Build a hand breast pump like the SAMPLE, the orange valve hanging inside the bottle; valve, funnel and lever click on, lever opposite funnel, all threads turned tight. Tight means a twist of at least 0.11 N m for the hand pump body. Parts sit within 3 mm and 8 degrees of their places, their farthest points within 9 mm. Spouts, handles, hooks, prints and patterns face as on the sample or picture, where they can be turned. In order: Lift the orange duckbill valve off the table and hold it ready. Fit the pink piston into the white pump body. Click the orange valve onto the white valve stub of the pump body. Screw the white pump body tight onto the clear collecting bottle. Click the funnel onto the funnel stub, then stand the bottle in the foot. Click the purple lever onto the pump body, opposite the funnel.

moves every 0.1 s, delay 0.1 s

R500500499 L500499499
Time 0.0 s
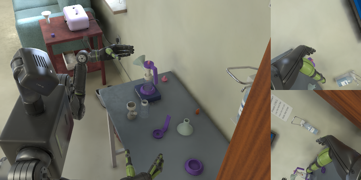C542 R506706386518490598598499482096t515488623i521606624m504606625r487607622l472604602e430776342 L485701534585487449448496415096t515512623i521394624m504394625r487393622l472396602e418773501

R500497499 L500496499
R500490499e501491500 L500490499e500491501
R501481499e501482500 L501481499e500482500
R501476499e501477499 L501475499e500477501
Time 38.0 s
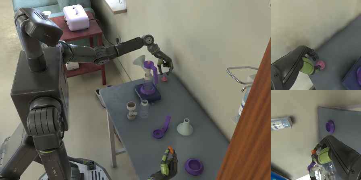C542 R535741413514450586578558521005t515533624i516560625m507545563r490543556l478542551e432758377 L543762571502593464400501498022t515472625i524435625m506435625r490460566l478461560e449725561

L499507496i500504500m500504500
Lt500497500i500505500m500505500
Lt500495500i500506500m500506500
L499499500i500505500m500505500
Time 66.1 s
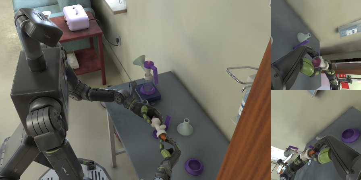C542 R531745430467501594594514532012t515535623i523562625m506561625r490540565l478539559e448753376 L522745459532493406412461473038t516480625i524426625m506427625r490458556l478458551e418761527

Rt500501501i501496500m500497501
R498499501t500501500i500499500m500499500r500500501l500500501
Rt500502500i500497500m500498499
Rt500503499m500497499
R499498501t500507498i499496499m500495499r500500497l501500498
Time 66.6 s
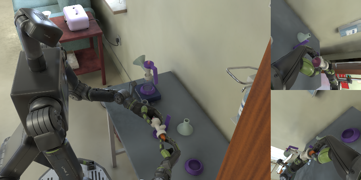C542 R530745430467501594594514532009t516536624i524560625m506559625r490540566l478539560e448753376 L522745459532493406412461473038t516480625i524426625m506427625r490458556l478458551e418761527

Rt501511496i499495498m500494498
Rt501508498m500497499r500500497l501500497
Rt500506499i499496499r500500497
R499499501t500505499r500500497l501500498
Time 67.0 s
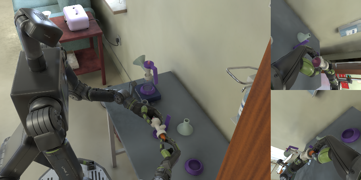C542 R530745430467501594594514532004t515538623i524558625m507556624r490540563l479539557e448753376 L522745459532493406412461473038t516480625i524426625m506427625r490458556l478458551e418761527

Rm499497499r500500497l500500498
Rt500504499r500500497l500500498
Rt500503499i500498499m500499499l500500498
Rt500501500r500501499l500501498
Rt500503499i500497499m500499500l500501500 Lt503478495
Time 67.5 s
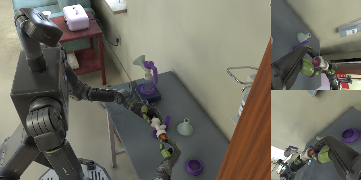C542 R531745430467501594594514532004t515537624i523558625m506556624r490540559l479540554e448753376 L522745459532493406412461473038t516480625i524426625m506427625r490458556l478458551e418761527

R498499504500501500500t501509497i499495498m500496499
R497499506t502515494i499492497m499493497r499501500l500501500
R495500507501501500500t502516494i498491497r499501499l500501498 Lt502477494i498512498m500511496
R495500508501501500500t502518493i498490497m499492496r500501498 Lt502474493i498513497m500513496r500499500
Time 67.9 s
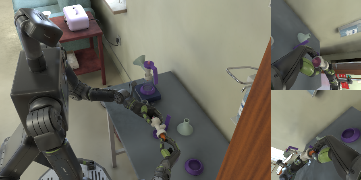C542 R530745431468501595594514531003t515539623i524558625m506555624r490541559l478541553e448753376 L522745459532493406412461473038t517480625i524426625m506427625r490458556l478458551e418761528

R495500508501501500500t502519492i498488496m500492496r500501498 Lt503471491i498515496m500514495
R495500509501501500500t502520491i498487495l500500499 Lt503469490i498516496
Rt502517493i497487495m500493497r500501499 Lt502469491i498515497
Rt501511496i497490496m500496498
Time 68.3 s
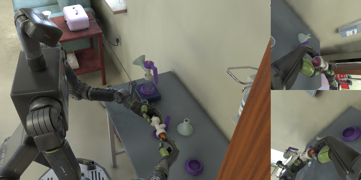C542 R530746432471500596595514529000t516541622i525559625m506554623r490542557l478542551e446755377 L522745460533493406412461472037t517480624i524427625m507428624r490457556l478458551e417761528

Rt500505498i498492497m500499499r500500501l501500501
Rt499500500i499494498m501501500r500499503l501499502
Rr500499504l501499503 Lt503464488i498518496m499516495
R496499507501500500500i499495498r500499504l500499503 Lt503459484i497520494m499518493
R495500508502502501500m500501501l500499503 Lt503458484i497521494m499519493
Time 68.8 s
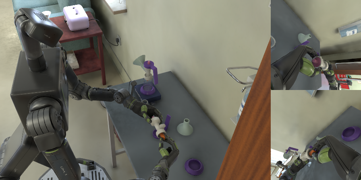C542 R530746432471500596595514529002t515539623i524559625m506554623r490542559l479541553e445755377 L522745460533493406412461472037t517480624i524427625m506428624r490457556l478458551e417761528

R494500508502503501500r500499502
R494500509503503500500
R494500509503502500500
R494500509502502501500r500500501
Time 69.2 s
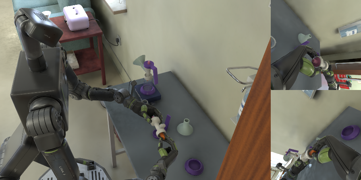C542 R529746433476496597596514525003t515539623i524559625m506554624r490541562l478540556e442756378 L522745460533493406412461472037t517479624i524427625m505428624r490457556l478458551e417761528

R494500510502502501500
R494500510502502501500
hold
hold
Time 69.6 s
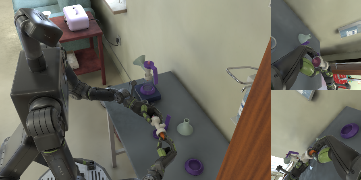C542 R529746433480493598597515521003t515539623i525559625m506555624r490541563l478540556e439758380 L522745461533493406412461472037t517479624i524427625m505428624r490457556l478458551e417761529

hold
hold
R499499498t501502500i499496499 L497498501t501461486i498520495m501518494e501498507
R502499489t500501500i500499500 L494497507500500501500t500466488i498518496m501516495e499497513
